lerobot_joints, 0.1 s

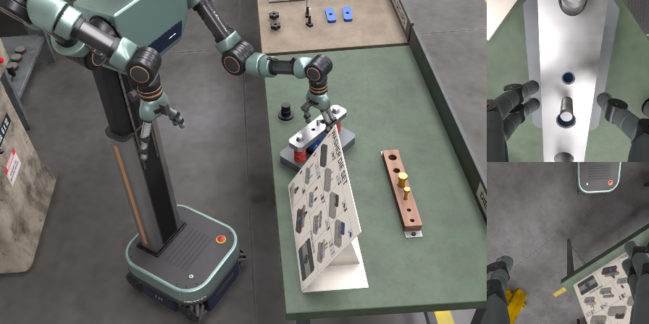R joints -7 146 124 -41 56 111, 398 -333 1360, 0 0 -100, 0 100 0, 126, tips 0 -75 146, 12 74 147, -12 74 147. L joints 31 -1 76 0 -105 -12, 576 230 1051, 1 -1 -100, -98 21 -2, 68, tips 0 43 145, 12 -42 147, -12 -42 147. Torso joints 940. Base. Camera 1255 -1118 2358, -43 57 -70, 84 54 -7
{"right_j1.pos": -6.6, "right_j2.pos": 146.3, "right_j3.pos": 123.5, "right_j4.pos": -41.2, "right_j5.pos": 56.3, "right_j6.pos": 111.4, "right_grip.pos": 100, "right_thumb_x.pos": 0.0, "right_thumb_y.pos": -74.9, "right_thumb_z.pos": 145.6, "right_index_x.pos": 11.5, "right_index_y.pos": 73.7, "right_index_z.pos": 146.7, "right_middle_x.pos": -11.5, "right_middle_y.pos": 73.7, "right_middle_z.pos": 146.7, "left_j1.pos": 30.5, "left_j2.pos": -0.5, "left_j3.pos": 75.5, "left_j4.pos": 0.2, "left_j5.pos": -105.1, "left_j6.pos": -11.6, "left_grip.pos": 54, "left_thumb_x.pos": 0.0, "left_thumb_y.pos": 43.3, "left_thumb_z.pos": 145.1, "left_index_x.pos": 11.5, "left_index_y.pos": -41.7, "left_index_z.pos": 147.2, "left_middle_x.pos": -11.5, "left_middle_y.pos": -41.7, "left_middle_z.pos": 146.7, "t1.pos": 940.1, "forward.pos": 0.0, "left.pos": 0.0, "turn_left.pos": 0.0}

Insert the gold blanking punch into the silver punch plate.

{"right_j1.pos": -6.6, "right_j2.pos": 146.3, "right_j3.pos": 123.5, "right_j4.pos": -41.2, "right_j5.pos": 56.3, "right_j6.pos": 111.4, "right_grip.pos": 100, "right_thumb_x.pos": 0.0, "right_thumb_y.pos": -74.9, "right_thumb_z.pos": 145.6, "right_index_x.pos": 11.5, "right_index_y.pos": 73.6, "right_index_z.pos": 146.8, "right_middle_x.pos": -11.5, "right_middle_y.pos": 73.6, "right_middle_z.pos": 146.8, "left_j1.pos": 31.8, "left_j2.pos": -0.6, "left_j3.pos": 78.8, "left_j4.pos": 0.2, "left_j5.pos": -109.7, "left_j6.pos": -11.5, "left_grip.pos": 55, "left_thumb_x.pos": 0.0, "left_thumb_y.pos": 43.6, "left_thumb_z.pos": 145.1, "left_index_x.pos": 11.5, "left_index_y.pos": -42.6, "left_index_z.pos": 147.2, "left_middle_x.pos": -11.5, "left_middle_y.pos": -41.7, "left_middle_z.pos": 146.8, "t1.pos": 940.1, "forward.pos": 0.0, "left.pos": 0.0, "turn_left.pos": 0.0}
